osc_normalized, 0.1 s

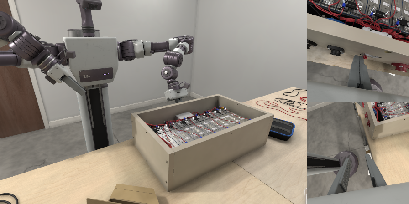R 385 -109 234, 1 61 -79, 100 -1 0, 40. L 491 327 65, 57 0 -82, -1 -100 -1, 0. Camera 1074 -176 443, -81 46 -38, 50 87 -1

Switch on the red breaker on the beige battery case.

[-0.001, -0.011, -0.001, 0.000, 0.000, 0.000, 0.23, 0.003, -0.012, 0.001, 0.001, -0.003, -0.006, 1.00]
